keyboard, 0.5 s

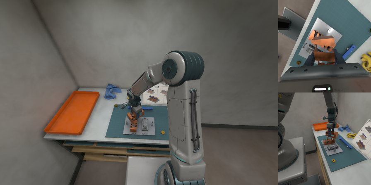R -31 644 445, 0 100 0, -58 0 81, 58. Base. Camera 1593, 0 69 73, 100 0 0

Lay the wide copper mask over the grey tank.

> d68 f29 s19 q44 x10
